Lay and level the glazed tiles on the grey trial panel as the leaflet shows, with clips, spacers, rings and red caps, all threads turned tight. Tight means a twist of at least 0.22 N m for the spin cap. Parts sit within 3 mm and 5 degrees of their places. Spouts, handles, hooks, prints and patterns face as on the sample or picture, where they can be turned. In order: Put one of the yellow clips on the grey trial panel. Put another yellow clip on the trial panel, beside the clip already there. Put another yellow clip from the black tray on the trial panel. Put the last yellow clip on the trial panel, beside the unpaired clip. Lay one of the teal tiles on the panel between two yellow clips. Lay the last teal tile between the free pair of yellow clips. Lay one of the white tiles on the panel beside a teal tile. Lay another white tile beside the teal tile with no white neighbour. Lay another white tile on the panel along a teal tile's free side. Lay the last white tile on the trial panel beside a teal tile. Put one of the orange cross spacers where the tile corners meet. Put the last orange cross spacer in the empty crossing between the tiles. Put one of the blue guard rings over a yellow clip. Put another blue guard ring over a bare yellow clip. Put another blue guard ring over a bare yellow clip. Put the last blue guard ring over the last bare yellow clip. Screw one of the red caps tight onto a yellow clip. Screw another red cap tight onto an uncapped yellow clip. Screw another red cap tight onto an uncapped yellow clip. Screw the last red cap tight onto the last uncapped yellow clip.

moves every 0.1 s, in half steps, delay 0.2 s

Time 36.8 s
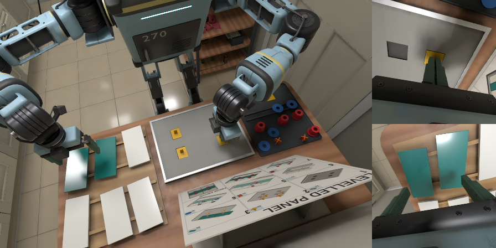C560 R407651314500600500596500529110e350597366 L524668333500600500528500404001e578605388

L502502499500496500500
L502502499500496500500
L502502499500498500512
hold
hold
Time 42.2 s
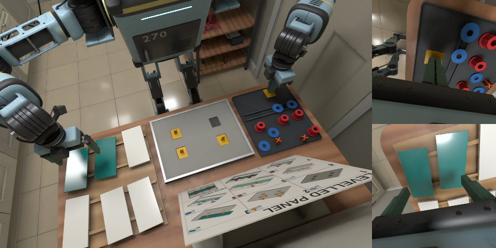C560 R407651314500600500596500529110e350597366 L569661378500600500527500404001e614600438

L398498448e456500394
L398500450
L398504450499498502500
L398508448
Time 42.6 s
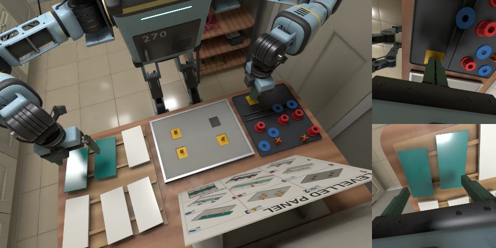C560 R407651314500600500596500529110e350597366 L549660367501600500528500404001e605599415

L402510449e429506415
L409512455e428504425
L429514465
L453518476
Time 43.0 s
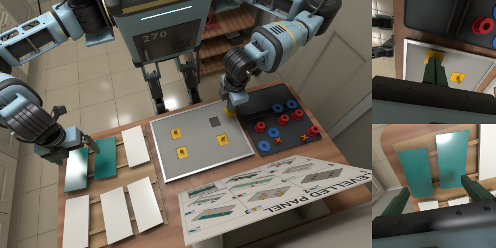C560 R407651314500600500596501529110e350597366 L527661356500600500528500404001e590601396

L478518490
L493514496
L500508500
hold
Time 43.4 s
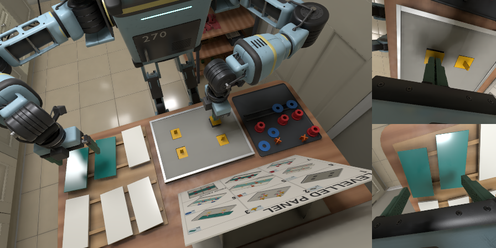C560 R407651314500600500596500529110e350597366 L519665352500600500529500404001e584603392

hold
hold
L500502500
L501506498
L499508498
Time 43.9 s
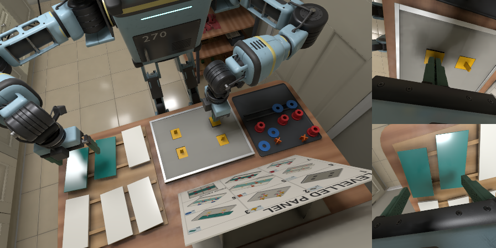C560 R407651314500600500596500529110e350597366 L519666352500600500528500404001e584604392

L498510499
L500510500
L500510500
L500506500
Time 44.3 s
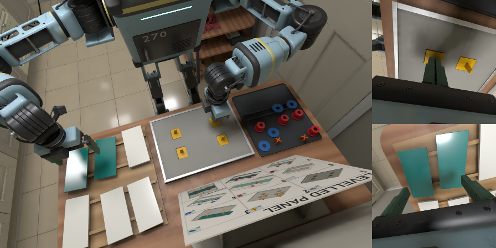C560 R407651314500600500596500529110e350597366 L518668352500600500528500404001e584605392

L500506500
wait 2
L499504502
L501502504
hold
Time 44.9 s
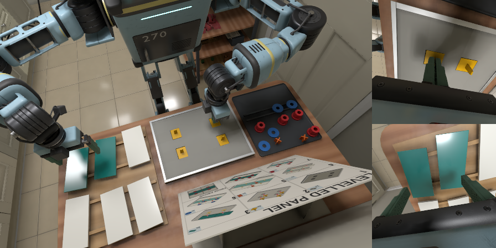C560 R407651314500600500596500529110e350597366 L518668352500600500528500404001e584605392

L499502502500500500512
L499502502
hold
hold
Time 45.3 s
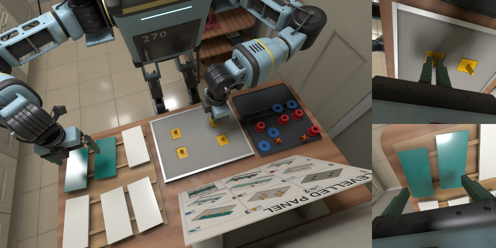C560 R407651314500600500596500529110e350597366 L518669353500600500528500404013e584605392

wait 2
R489508501501502498500 L500490500
R477518502501506498500 L502480501
R460530503500512500500 L506464500
R448538506500514500475 L515452500
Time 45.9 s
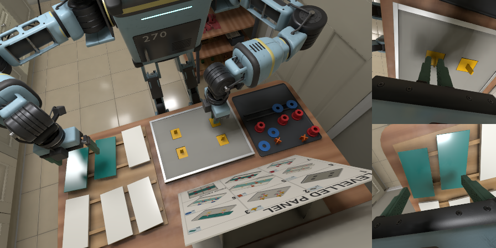C560 R405653314501600500596499527110e348597367 L519666352500600500528500404013e584604392

R457534506500512500500 L540450497e526468520
R470522504500508500500 L568456497e543470537
R485510500 L593464495e554478551
L606470495e554486557
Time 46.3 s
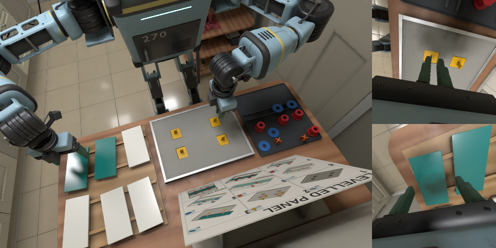C560 R396659315501600500598499518085e344599373 L527656352500600500529500404013e590598397

L610474494e550490558
L610478492e544490556
L610490492e540496555
L612498493e533500551
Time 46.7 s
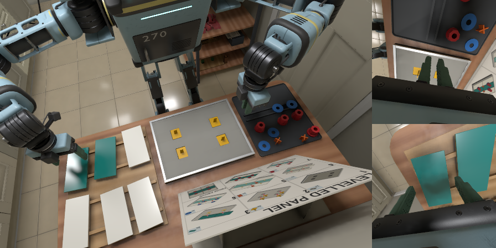C560 R395660315500600500598500518085e344599373 L547651351500600500528500404013e599596406

L612502493
L608502494
L590506497
L570502497
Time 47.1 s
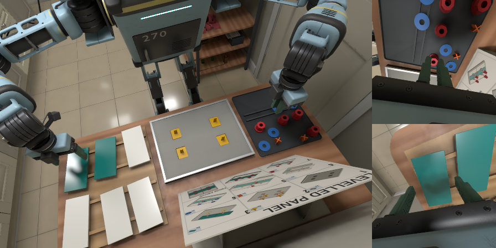C560 R395660315500600500598500518085e344599373 L571650349500600500528500404013e606596417

L538502497
hold
hold
hold
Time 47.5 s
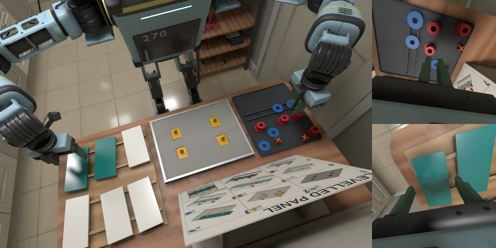C560 R395660315500600500598500518085e344599373 L583651349500600500528500404013e609597422

hold
hold
R499504502
R499510504
R497524503
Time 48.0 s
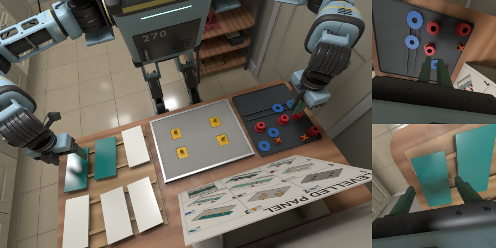C560 R395660315500600500598500518085e344599373 L583651349500600500529500404013e609597422

R497534503500498500500
R498538501
R500536500
R500526500
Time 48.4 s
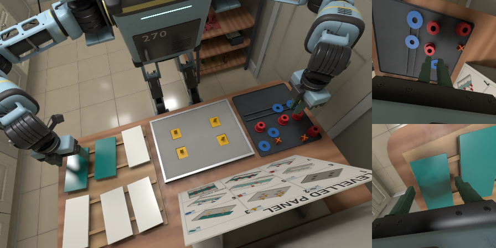C560 R395665316500600500598500519085e344600373 L583651349500600500529500404013e609597422

R500512500
R500504500
hold
hold
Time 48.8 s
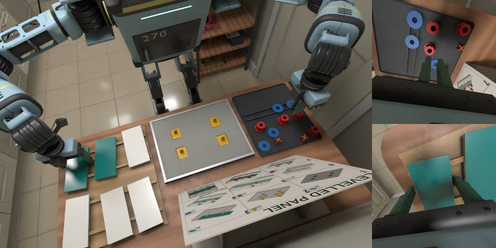C560 R395670316500600500598500519085e344601373 L583651349500600500529500404013e609597422

R500500500500500500460
R500500500500500500460
R500500500500500500460
R500500500500500500490
R500500500500500500490
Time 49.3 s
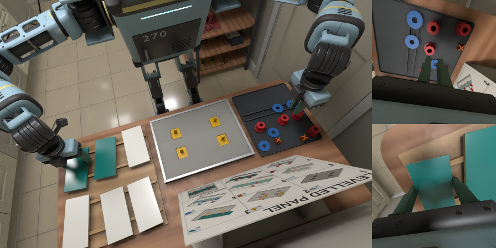C560 R395670316500600500598500519075e344601373 L583651349500600500529500404013e609597422

R500500500500500500490
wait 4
R500492500
R502484501
R506470502500498500500
R513464504500492500500
R536464506500480500500
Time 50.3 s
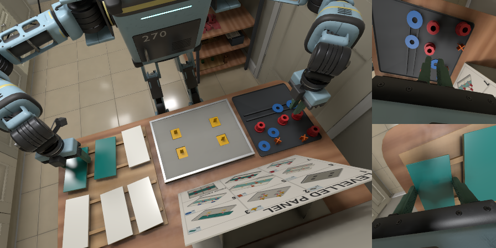C560 R395668316500600500598500519075e344601373 L583651349500600500529500404013e609597422

R562470509499466502500
R587482515499452502500e531492459
R605492518498442499500e542492450
R613494520500436500500
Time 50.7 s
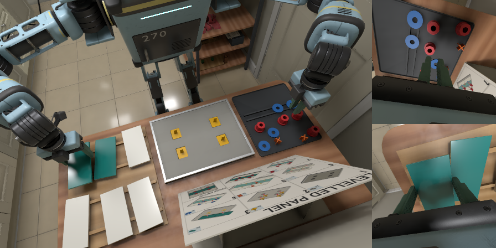C560 R404661317500600500593500537075e348599368 L583651349500600500529500404013e609597422

R612494522500436500500
R612496522501438498500
R612498522501438498500e572500444
R613498520498438499500e580496446 Le500492500
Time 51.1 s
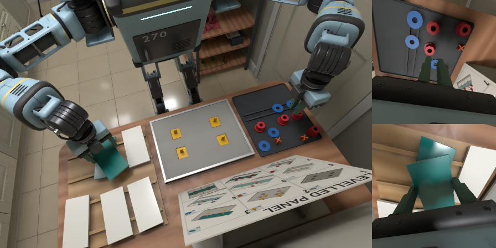C560 R428660322500600500566500575075e361599355 L583651349500600500529500404013e609597422

R613500520498438499500e585498450
R613502520498436499500e590500455
R610504521500438500500e595502461
R607502520501440498500e597502467
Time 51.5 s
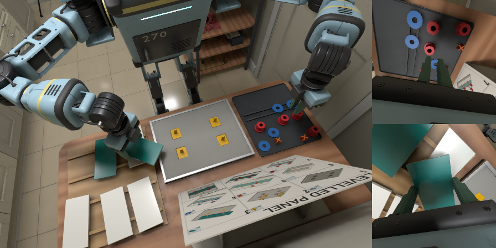C560 R450660325500600500530500595075e375599346 L583651349500600500529500404013e609596422

R599504518501444498500e588504475
R579500514499456498500
R554500509498470499500
R526500503498484499500
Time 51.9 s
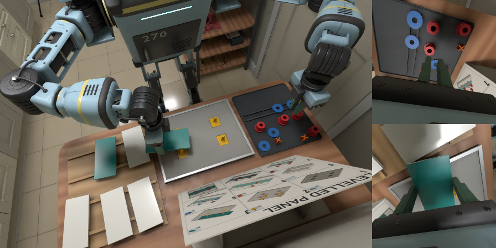C560 R472661330501600501485499599075e395599339 L583651349500600500529500404013e609596422

R508500502
hold
hold
hold
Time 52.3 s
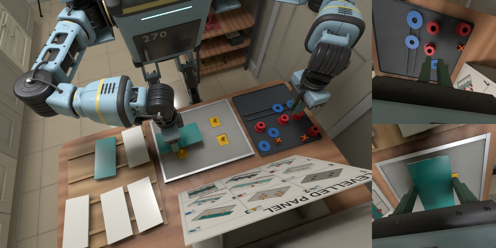C560 R480661331501600500471500596075e402600338 L583651349500600500528500404013e609596422

hold
R498502499
R496506499
R496510499
R498510499
R500510500502498501500
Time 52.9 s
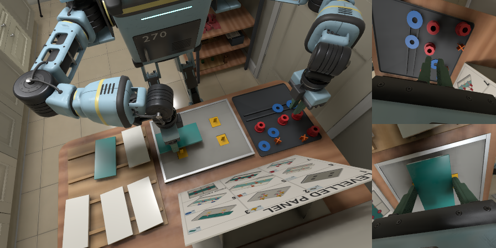C560 R479662331501600500471500596075e402601338 L583651349500600500529500404013e609596422

R500508500
R500504500500500500500
hold
hold
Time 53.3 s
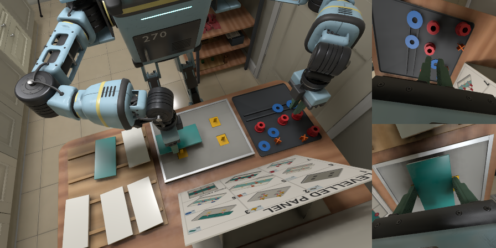C560 R479664331501600501470499595075e402602338 L583651349500600500529500404013e609596422

R500506500
R500516500
R500524500
R500524500
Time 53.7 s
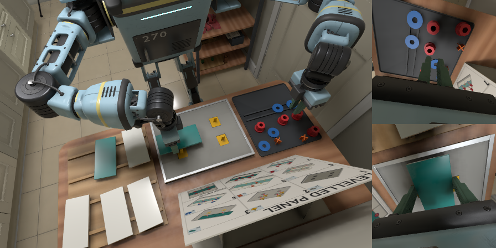C560 R479665331501600501471500596075e402603338 L583651349500600500529500404013e609596422

R500518500
R500510500
R498504499
R496502499
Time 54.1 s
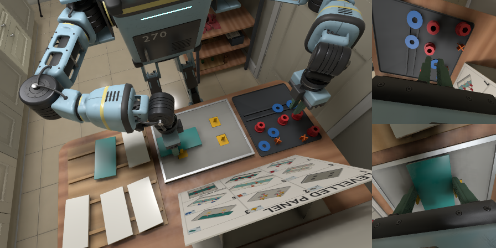C560 R479670331501600501471500596075e402605338 L583651349500600500529500404013e609596422

R496500499
hold
hold
R498502499500500500510
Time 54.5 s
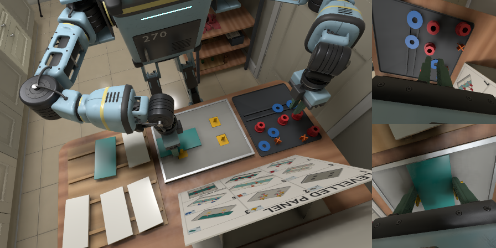C560 R478670331501600501471499596075e402605338 L583651349500600500529500404013e609596422

R498502499500500500507
hold
hold
hold
hold
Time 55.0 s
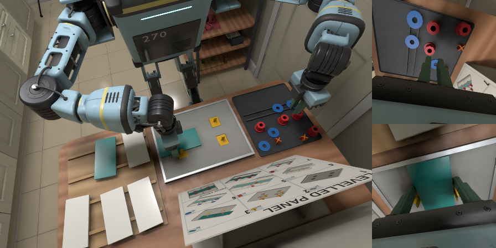C560 R478670331501600501471499596082e401605338 L583651349500600500529500404013e609596422

R500492500
R500482500
R498466499500498500500
R492456500500494500504e487472501
R471460494500480500500e472472504
R449470488498464499500e452480509
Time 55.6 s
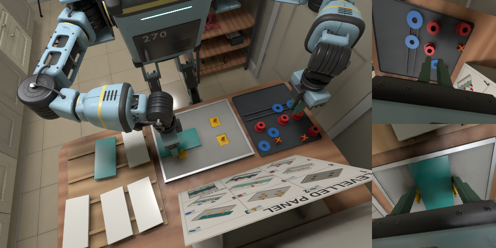C560 R478665331501600501470500595082e400602338 L583651349500600500529500404013e609596422

R429484480498450499500e435488515 L500500500
R415492478499440502500
R409496476499436502500
R407498475498434501500
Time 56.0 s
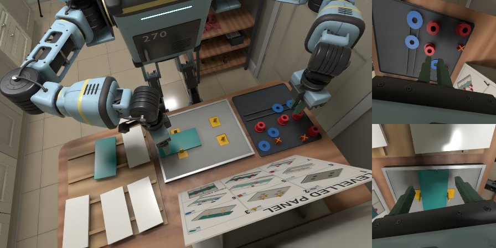C560 R466660327501600500443500582086e387598341 L583651349500600500529500404013e609596422

R407502475498432499500
R408504473500434500500
R408506473499434502500e435496538
R410508474498434501500e441496539
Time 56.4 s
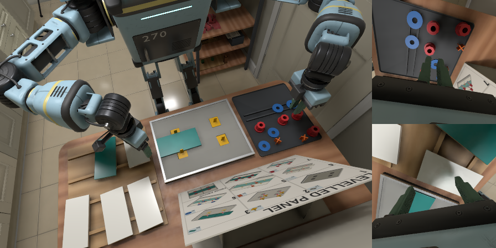C560 R446660322501600500411501546086e371599348 L583651349500600500529500404013e609596422

R413510477498436501500e445500540
R421508479498442501500
R440508485499456502500
R463504489500472500500
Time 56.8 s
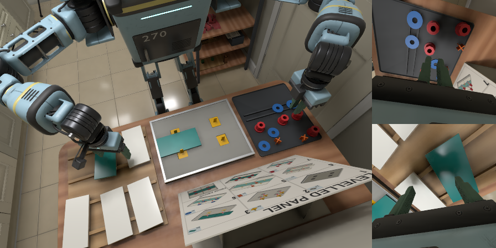C560 R427661317500600500400500500086e359599357 L583651349500600500529500404013e609596422

R483502495500486500500
hold
hold
hold
